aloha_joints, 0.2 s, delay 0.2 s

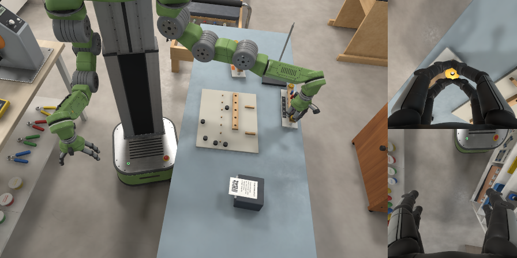R joints 11 -32 75 70 117 151 16, 423 -263 62, 0 0 -100, 0 100 0, 126, tips 18 -74 147, 18 74 147, -18 74 147, -18 -74 147. L joints 62 58 21 9 146 107 -162, 366 748 77, 0 0 -100, 41 -91 0, 0, tips 20 2 145, 18 -6 145, -18 -4 145, -18 6 145. Torso joints 676. Base. Camera 1095 56 1143, -56 15 -82, 19 98 5
[1.090, 1.007, 0.375, 0.157, 2.546, 1.865, -2.831, 0.00, 0.020, 0.002, 0.145, 0.018, -0.006, 0.145, -0.018, -0.004, 0.145, -0.018, 0.006, 0.145, 0.195, -0.550, 1.314, 1.226, 2.048, 2.637, 0.282, 1.00, 0.018, -0.074, 0.147, 0.018, 0.074, 0.147, -0.018, 0.074, 0.147, -0.018, -0.074, 0.147, 0.676, 0.000, 0.000, 0.000]

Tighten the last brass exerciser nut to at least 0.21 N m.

[1.088, 1.005, 0.388, 0.147, 2.544, 1.868, -2.877, 0.00, 0.018, -0.007, 0.139, 0.018, 0.011, 0.136, -0.018, 0.011, 0.136, -0.018, -0.011, 0.136, 0.197, -0.549, 1.312, 1.226, 2.050, 2.636, 0.282, 1.00, 0.018, -0.074, 0.147, 0.018, 0.074, 0.147, -0.018, 0.074, 0.147, -0.018, -0.074, 0.147, 0.676, 0.000, 0.000, 0.000]
